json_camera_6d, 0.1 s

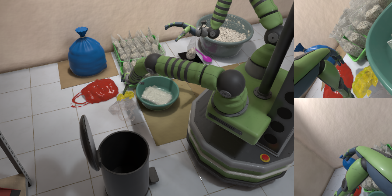R 152 -396 1692, -91 38 -13, -38 -71 60, 118, tips 15 -28 141, 23 110 144, 6 110 144. L -168 -81 1972, -39 56 73, 10 82 -57, 94, tips 15 14 146, 23 -95 144, 6 -95 144. Camera 1463, 0 -70 -72
{"right": {"position": [0.152, -0.396, 1.692], "rotation": [-0.140, -0.594, -0.792, -0.379, -0.707, 0.597], "gripper": 0.118, "thumb": [0.015, -0.028, 0.141], "index": [0.023, 0.110, 0.144], "middle": [0.006, 0.110, 0.144]}, "left": {"position": [-0.168, -0.081, 1.972], "rotation": [0.917, 0.143, 0.373, 0.103, 0.817, -0.567], "gripper": 0.094, "thumb": [0.015, 0.014, 0.146], "index": [0.023, -0.095, 0.144], "middle": [0.006, -0.095, 0.144]}}

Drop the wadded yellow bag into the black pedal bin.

{"right": {"position": [0.152, -0.395, 1.692], "rotation": [-0.139, -0.594, -0.792, -0.379, -0.707, 0.597], "gripper": 0.118, "thumb": [0.015, -0.028, 0.141], "index": [0.023, 0.110, 0.144], "middle": [0.006, 0.110, 0.144]}, "left": {"position": [-0.168, -0.050, 2.001], "rotation": [0.917, 0.142, 0.372, 0.104, 0.817, -0.568], "gripper": 0.085, "thumb": [0.015, 0.009, 0.144], "index": [0.023, -0.091, 0.144], "middle": [0.006, -0.091, 0.144]}}
